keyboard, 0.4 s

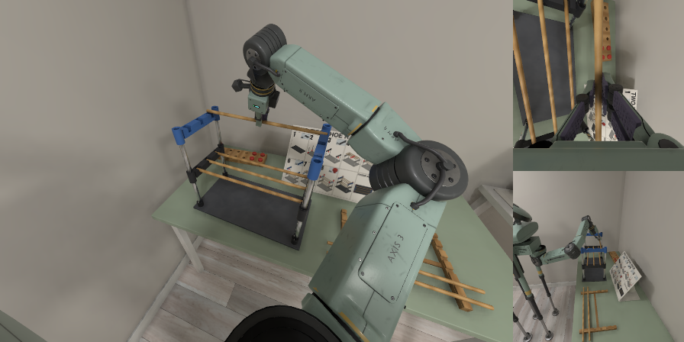R 12 241 565, -2 84 54, 35 -50 79, 10. Base. Camera 624, 0 64 77, 100 0 0

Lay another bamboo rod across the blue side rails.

> a1 f14 w1 k1 e1 l1 x10
